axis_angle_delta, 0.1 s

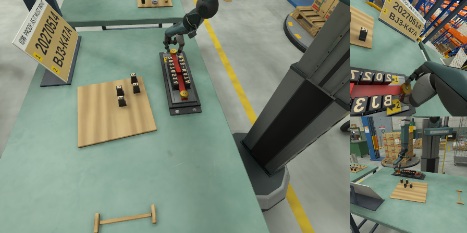R 352 -434 49, 0 0 -100, 54 -84 0, 18, tips 14 24 124, 16 71 125, 6 45 65. Base. Camera 717 200 555, -32 -51 -80, -88 48 4

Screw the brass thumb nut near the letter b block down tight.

position: 0.0 0.0 0.0; rotation: 0.64 -0.62 0.45 0.1; gripper: 1.4; thumb: -1.5 0.5 0.0; index: 1.4 -0.5 0.0; middle: 0.0 0.0 0.1
base: 0.0 0.0 0.0
